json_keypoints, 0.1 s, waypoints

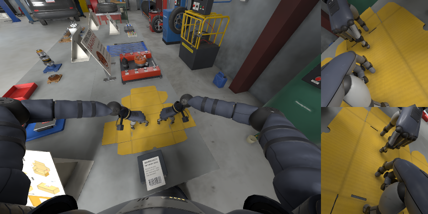R 505 -35 816, 1 0 -100, -1 100 0, 42, tips 13 10 123, 15 91 124, 6 43 74, -10 40 66, -21 39 60. L 482 126 816, 1 0 -100, -28 96 0, 47, tips 16 0 124, 16 -81 124, 7 -43 74, -10 -40 67, -21 -39 60. Base. Head 0 49. Camera 122 0 1414, 66 0 -75, 0 -100 0
{"right": {"points": [504.1, -34.7, 936.0, 505.6, -66.2, 816.1, 505.2, -4.4, 815.8], "thumb": [12.9, 10.4, 123.3], "index": [15.1, 90.9, 123.9], "middle": [5.9, 43.4, 74.1], "ring": [-10.1, 39.9, 65.7], "little": [-21.0, 38.9, 59.8]}, "left": {"points": [480.9, 126.7, 935.8, 472.6, 158.5, 815.6, 491.4, 94.4, 815.9], "thumb": [15.7, -0.1, 123.5], "index": [15.6, -80.5, 123.6], "middle": [6.5, -43.4, 74.2], "ring": [-9.7, -40.1, 66.5], "little": [-20.7, -38.8, 59.7]}, "base": [0.0, 0.0, 0.000], "head": [0.000, 0.856]}

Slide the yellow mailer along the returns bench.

{"right": {"points": [508.6, -113.4, 923.5, 501.3, -149.2, 803.5, 515.4, -77.3, 803.5], "thumb": [16.6, -2.6, 122.9], "index": [14.8, 86.9, 123.9], "middle": [5.9, 43.4, 74.0], "ring": [-10.2, 40.0, 66.2], "little": [-21.2, 39.2, 59.9]}, "left": {"points": [517.6, 56.6, 922.7, 514.8, 88.9, 802.5, 520.7, 23.1, 802.9], "thumb": [13.3, -10.0, 122.2], "index": [14.8, -99.3, 122.9], "middle": [6.2, -43.6, 74.6], "ring": [-9.9, -40.0, 65.8], "little": [-21.2, -38.9, 59.6]}, "base": [0.0, 0.0, -0.001], "head": [-0.010, 0.856]}
